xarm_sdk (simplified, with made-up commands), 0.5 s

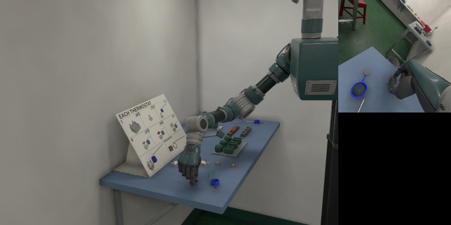R 491 211 35, 1 1 -100, 16 99 1, 10, tips 15 29 124, 15 63 125, 6 43 72, -10 40 63, -21 39 57. Base. Camera 335 1384 642, 19 -94 -27, -98 -19 -5
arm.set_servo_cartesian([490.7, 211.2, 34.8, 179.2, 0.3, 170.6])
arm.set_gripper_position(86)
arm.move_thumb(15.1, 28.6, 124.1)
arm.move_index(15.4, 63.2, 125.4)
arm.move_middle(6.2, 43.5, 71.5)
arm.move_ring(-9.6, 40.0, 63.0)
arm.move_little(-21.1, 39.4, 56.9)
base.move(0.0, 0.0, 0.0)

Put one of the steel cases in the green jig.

arm.set_servo_cartesian([455.6, 101.6, 63.3, 179.3, -0.2, 129.5])
arm.set_gripper_position(0)
arm.move_thumb(16.3, 42.6, 120.6)
arm.move_index(17.3, 49.2, 121.4)
arm.move_middle(6.3, 43.7, 65.6)
arm.move_ring(-9.5, 41.0, 57.3)
arm.move_little(-20.7, 40.2, 52.8)
base.move(-0.3, -0.2, 0.0)
